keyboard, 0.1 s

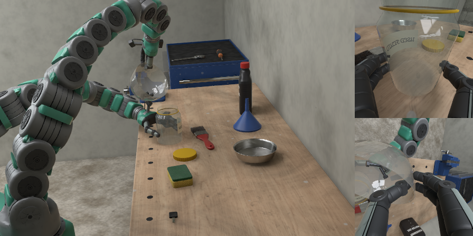R -150 403 1712, -25 81 53, -17 -58 80, 0, tips 0 -8 145, 12 6 146, -12 6 146. L -84 647 1625, 71 22 -67, -69 0 -73, 89, tips 0 56 145, 12 -50 146, -12 -50 146. Camera 1570, -2 35 94, 100 7 0

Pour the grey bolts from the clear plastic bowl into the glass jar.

L> x15
